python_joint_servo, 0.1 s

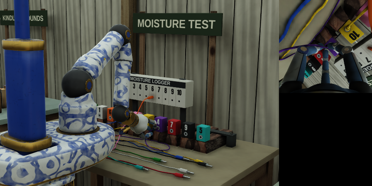R joints -13 55 -9 141 1 -76 -2, 527 27 851, 88 5 -47, 46 20 87, 13, tips 0 -14 146, 13 8 147, -12 7 147. Torso joints 565. Base. Camera -926 -1126 1364, 75 63 -18, 65 -76 1
arm.servo_j([-0.222, 0.954, -0.149, 2.455, 0.013, -1.333, -0.034])
arm.gripper.move(0.013)
arm.move_thumb(0.000, -0.014, 0.146)
arm.move_index(0.013, 0.008, 0.147)
arm.move_middle(-0.012, 0.007, 0.147)
torso.move(0.565)
base.move(0.000, 0.000, 0.000)

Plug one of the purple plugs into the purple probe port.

arm.servo_j([-0.240, 1.100, -0.111, 2.433, 0.129, -1.609, -0.028])
arm.gripper.move(0.006)
arm.move_thumb(0.000, -0.010, 0.146)
arm.move_index(0.009, 0.006, 0.147)
arm.move_middle(-0.009, 0.005, 0.147)
